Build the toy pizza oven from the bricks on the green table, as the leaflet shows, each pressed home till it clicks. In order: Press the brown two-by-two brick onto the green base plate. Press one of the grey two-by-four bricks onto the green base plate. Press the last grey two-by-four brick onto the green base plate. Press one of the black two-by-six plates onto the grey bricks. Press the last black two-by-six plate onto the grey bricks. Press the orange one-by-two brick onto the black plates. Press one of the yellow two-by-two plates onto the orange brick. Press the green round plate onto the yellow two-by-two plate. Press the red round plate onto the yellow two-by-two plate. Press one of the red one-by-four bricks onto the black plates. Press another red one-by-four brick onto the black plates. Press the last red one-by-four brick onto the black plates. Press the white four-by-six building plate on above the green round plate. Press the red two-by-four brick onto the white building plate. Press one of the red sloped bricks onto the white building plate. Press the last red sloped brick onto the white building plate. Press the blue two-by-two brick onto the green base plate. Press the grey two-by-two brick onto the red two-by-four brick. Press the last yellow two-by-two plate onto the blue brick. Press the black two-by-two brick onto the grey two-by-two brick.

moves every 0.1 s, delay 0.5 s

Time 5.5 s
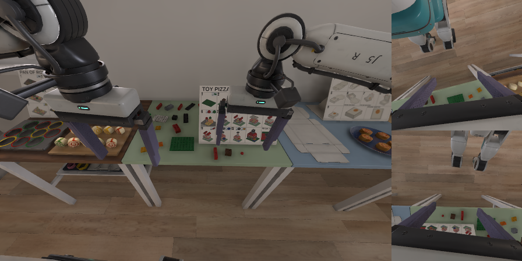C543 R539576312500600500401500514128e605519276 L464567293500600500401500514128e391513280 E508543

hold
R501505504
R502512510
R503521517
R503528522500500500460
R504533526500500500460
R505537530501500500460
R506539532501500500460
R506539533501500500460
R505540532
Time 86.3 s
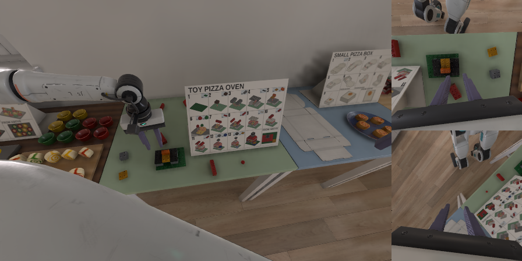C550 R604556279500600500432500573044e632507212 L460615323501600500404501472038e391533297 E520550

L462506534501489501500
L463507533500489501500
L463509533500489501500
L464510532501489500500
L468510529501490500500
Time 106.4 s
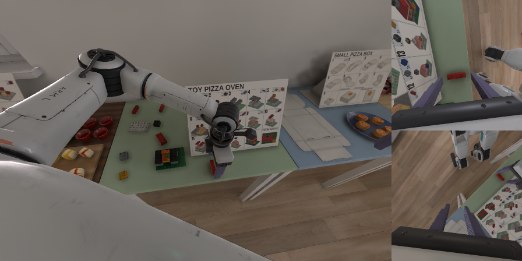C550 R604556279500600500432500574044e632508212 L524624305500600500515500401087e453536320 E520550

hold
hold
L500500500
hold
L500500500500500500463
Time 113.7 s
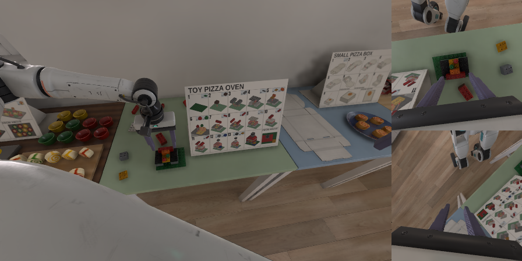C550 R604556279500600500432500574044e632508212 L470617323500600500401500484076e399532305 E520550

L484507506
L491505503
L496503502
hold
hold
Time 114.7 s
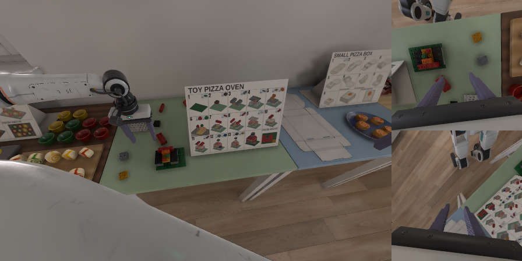C550 R604556279500600500432500574044e632508212 L449617331500600500401500484076e386533292 E520550

B547499479
L501500500 B542499481
L500500500 B528500487
B511500496
B500500509
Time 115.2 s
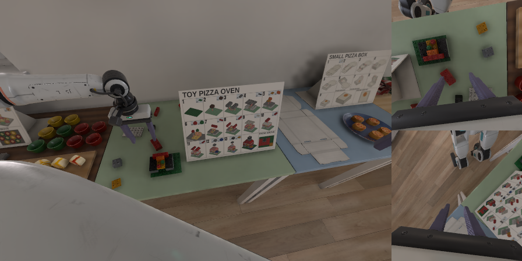C550 R604556279500600500432500574044e632508211 L449616331500600500401500484076e385533288 E520550

B498500526
R499500501 L499500500 B499500543
L499501500500499500500 B500500555
B500500561
L499500500 B500500561
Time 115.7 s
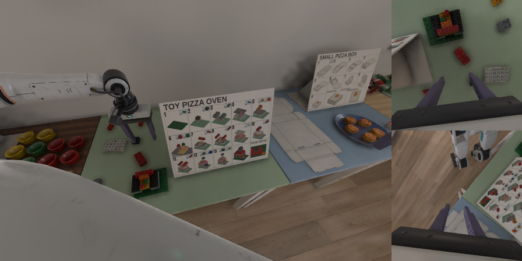C551 R604557279500600500432500573044e632507211 L448617331500600499401500484076e386533291 E520550

R500500501 B500500555
L500500500 B501500544
B501500528
R501500499 L501500500
R502500498 L502500500
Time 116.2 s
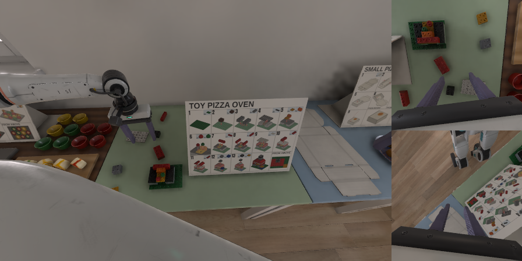C550 R604556279500600500432500573044e632508212 L448616331500600500401500483076e386533292 E520550

hold
R500500500
hold
hold
hold
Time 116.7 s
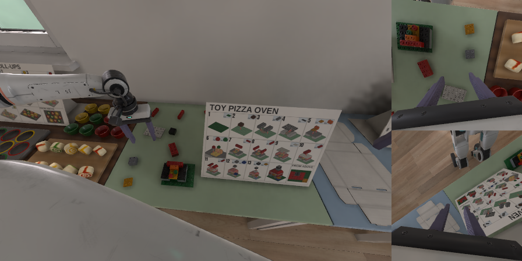C550 R604556279500600500432500574044e632507212 L448617331500600500401500483076e386533291 E520550

L499501508500498500500
L498502517500496500500
L498502522501492500500
L498502524501488500511
L498503528501485501500
L497503531502483501500
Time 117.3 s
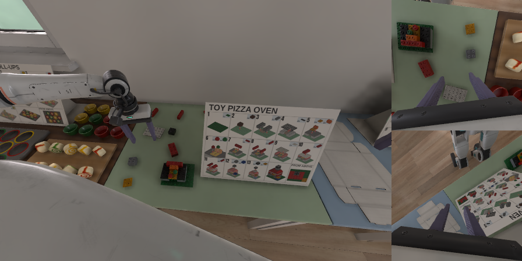C550 R604556279500600500432500574044e632508212 L449617331500600500401500483076e386533292 E520550

L497502531502482501500
L497501530502482501500
L497502531502482501500
L497502531502482501500
L496502531502482501500
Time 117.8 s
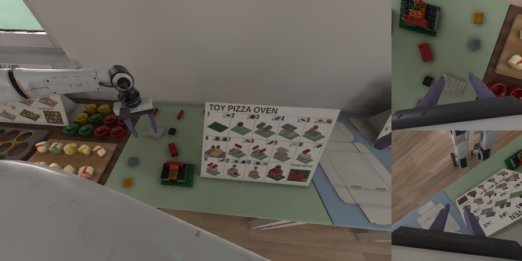C550 R604556279500600500432500574044e632508212 L447618343499600501406500466076e391533297 E520550

L496502531502482501500e517499513
L497502531502482501500e520500514
L497502531502483501500e523502515
L496503531501483501500
L497503530502483501500
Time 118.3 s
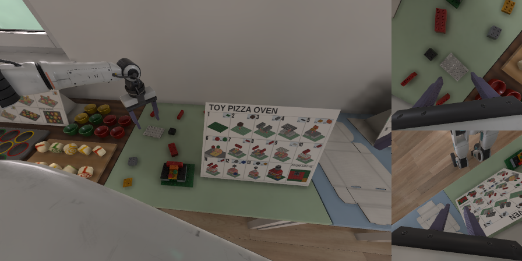C550 R604556279500600500432500574044e632508212 L446619360497600502424499435087e399534304 E520550

L497504527502484502500
L497504524501487502500
L498504521501493501500
L498505518
L499505513
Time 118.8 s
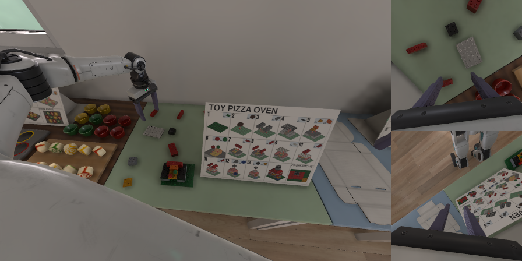C550 R604556279500600500432500574044e632508212 L444620378494600503450499413087e412535312 E520550

L499505506
hold
hold
hold
L500504501500501500500
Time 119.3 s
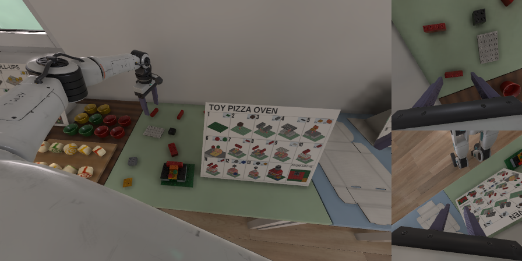C550 R604556279500600500432500574044e632508212 L442623390492600502468499405087e427540318 E520550

L501509502500503500500
L501515501
L500517500
L500512500
hold
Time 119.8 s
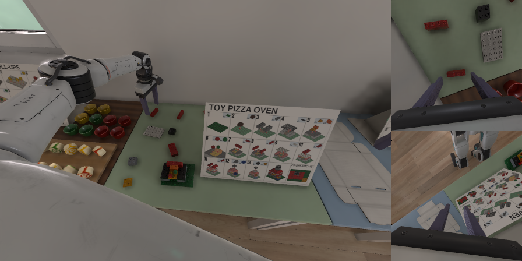C550 R604556279500600500432500573044e632508212 L442624392492600503467500405087e430541318 E520550

L500501501
hold
hold
hold
L500500500500500500463
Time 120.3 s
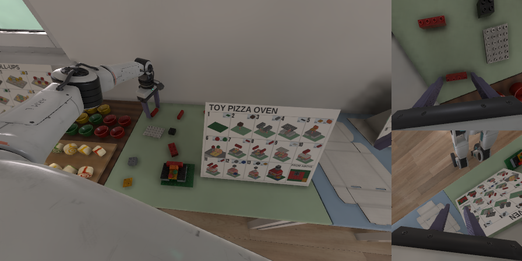C550 R604556279500600500432500574044e632508212 L442631392492600503465500406087e433545319 E520550

hold
hold
hold
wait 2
L501496497
L503491491
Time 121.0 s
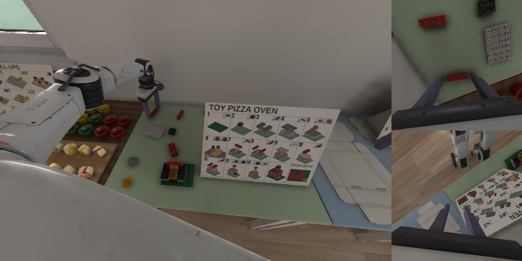C550 R604556279500600500432500574044e632508212 L442631392492600503465500406086e433545319 E520550

L505488482500499500500
L509490471500497500500
L513492461499496500500
L515492454499496499500
L516492450499495499500
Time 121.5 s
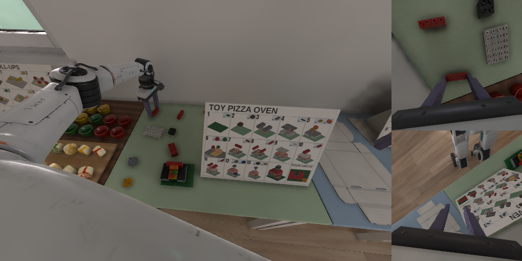C550 R604556279500600500432500574044e632508212 L443630391492600503465500406062e432545318 E520550

L517492449499495500500e476489488
L517492449498495500500e483491489
L516492449498495500500e485494490
L515492449499495500500e487495491
L516492450499495500500
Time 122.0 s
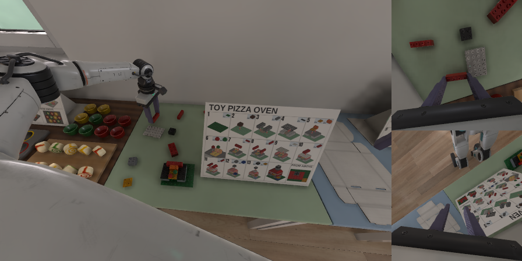C550 R604556279500600500432500574044e632508212 L449625372492600504471501404062e413537313 E520550

L516493449498495500500
L516493449498495500500
L515493449499495500500
L515493450499495500500
L515494452499495500500
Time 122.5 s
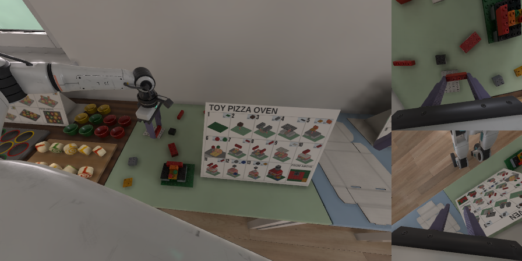C550 R604557279500600500432500574044e632508212 L458620344491600503480501402062e402533306 E520550

L514496457499496500500e510496507
L511499465499497500500
L508500474
L505502483
L503503491
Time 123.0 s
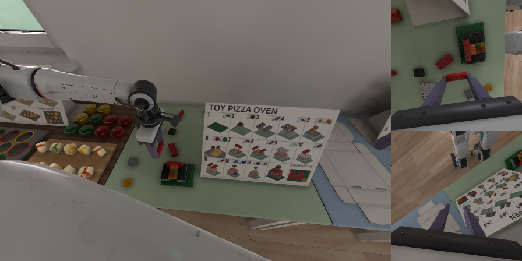C550 R604557279500600500432500574044e632508212 L467616316491600502490501401062e400532305 E520550

L502503496
hold
L500500500
hold
hold
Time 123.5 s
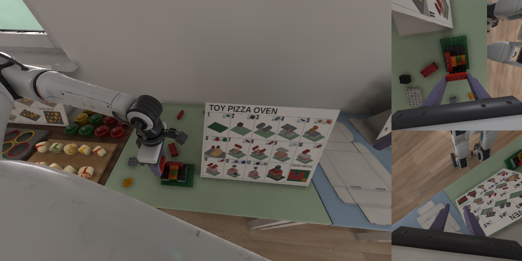C550 R604557279500600500432500574044e632508212 L471616301491600501493500400062e404532308 E520550

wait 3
L499506500
L499512500
L500513499
L501511499500501500500
L501507500
L501505500
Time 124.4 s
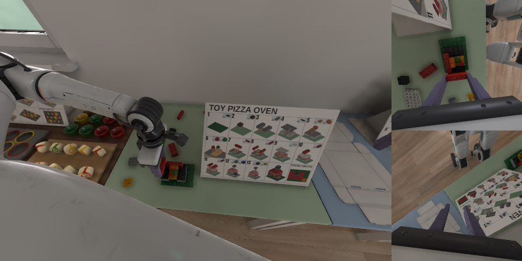C550 R604557279500600500432500574044e632508212 L472617300491600501493500400062e405532308 E520550

L500506500
L500508500
L500508500
hold
hold
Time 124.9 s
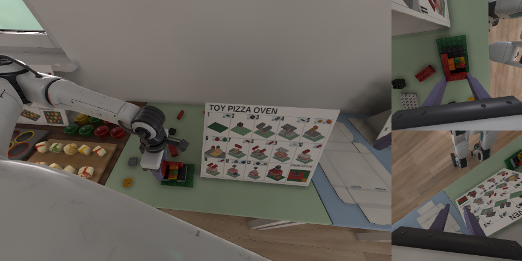C550 R604557279500600500432500574044e632508212 L472622300491600501492500400062e406535309 E520550

L500503500
L500501500500499500514
L500500500
hold
hold
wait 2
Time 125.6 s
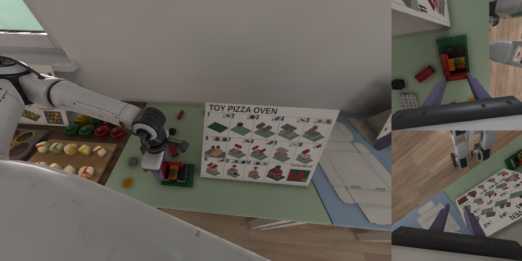C550 R604557279500600500432500574044e632508212 L472623300491600501492500400062e406536309 E520550

hold
hold
L500499500
L500491500
L500482503500501500500
L501482516
